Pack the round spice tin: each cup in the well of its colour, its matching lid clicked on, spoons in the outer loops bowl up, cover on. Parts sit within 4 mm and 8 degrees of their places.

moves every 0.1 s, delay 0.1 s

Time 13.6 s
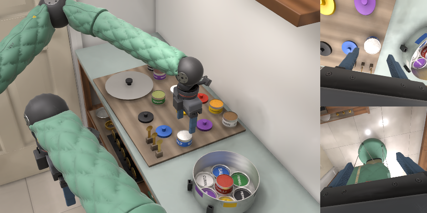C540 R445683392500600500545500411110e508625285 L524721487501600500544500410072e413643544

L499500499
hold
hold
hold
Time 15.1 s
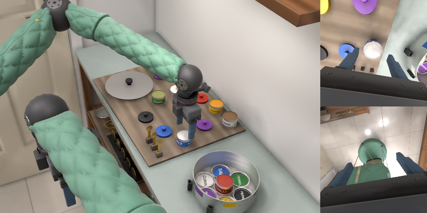C540 R445683392500600500545500411110e508625285 L524729488500600500544500410072e414647545

L499518499
L498514500
L498507500
L499502500
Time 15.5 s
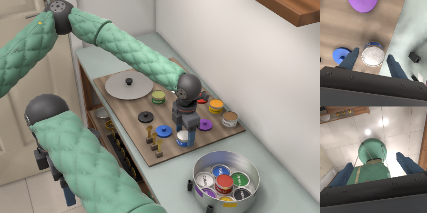C540 R445683392500600500545500411110e508625285 L524737488500600500544500410072e415650545

hold
L499498500500500500460
L499498500500500500460
L499498500500500500460
L499499500500500500460
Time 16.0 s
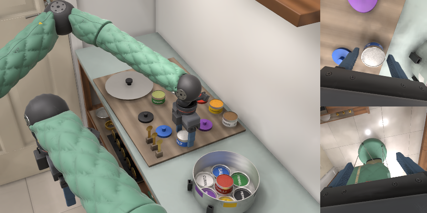C540 R445683392500600500545500411110e508625285 L524737488500600500544500410071e415650545

L499499500500500500460
L499499500500500500490
L499499500500500500490
L499499500500500500490
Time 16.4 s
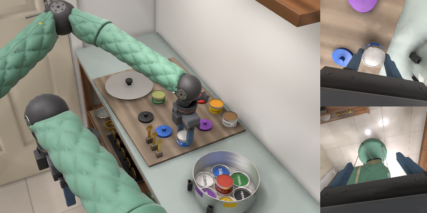C540 R445683392500600500545500411110e508625285 L524737488500600500544500410052e416650545

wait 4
L499488500
L499476500e501492496
L500463498500498500500e501486494
L502456495500496500500e502484492
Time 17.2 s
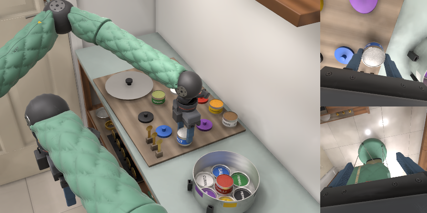C540 R445683392500600500545500411110e508625285 L524733488500600500544500410052e415648545

L508457489501492500500e510484486
L514463483500487500500e517486481
L517475479500484500500e522490479
L519484479500482500500e523493479
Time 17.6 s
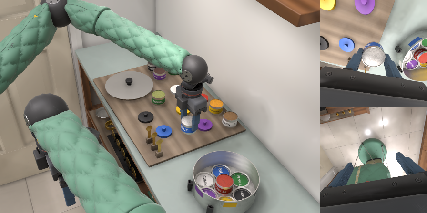C540 R445683392500600500545500411110e508625285 L528716484500600500555500416052e416640540

L518492479500482500500e524496479
L517496478500482499500e525498478
L517498479500483499500e524500479
L517498479500483500500e525501478
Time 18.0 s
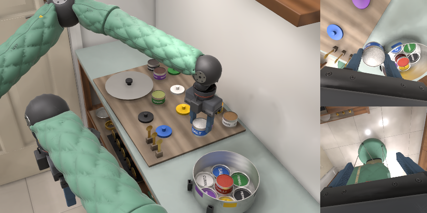C540 R445683392500600500545500411110e508625285 L536712474500600500575500434052e425635531

L517498479500483500500e523501478
L517499478500482499500e525502476
L517498479500483499500e523502477
L517498480500483500500e523503476
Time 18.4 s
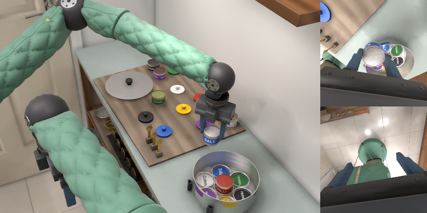C540 R445683392500600500545500411110e508625285 L545712465500600500590500456052e433634522

L515503481500484500500e523506477
L513508483500486499500e521509480
L508512489500491499500e516511487
L503513495500496500500e513513493
